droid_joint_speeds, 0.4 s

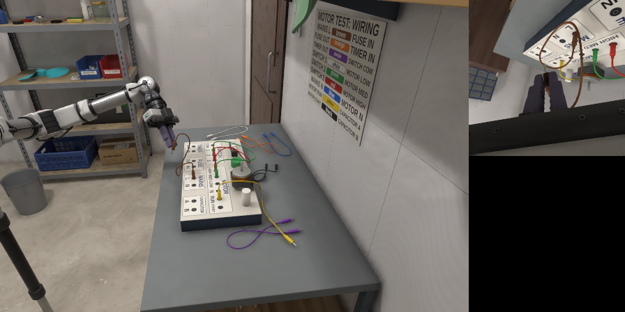R joints -92 69 73 92 -114 -87 37, 677 260 175, 32 -68 -66, 67 66 -35, 9. Torso joints 673. Base. Camera 786 -650 636, 10 86 -50, 99 -12 -1

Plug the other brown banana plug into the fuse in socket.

[0.25, -0.10, -0.15, -0.59, 0.10, 0.03, 1.22, 1.00, -0.004, 0.000, 0.000, 0.000]
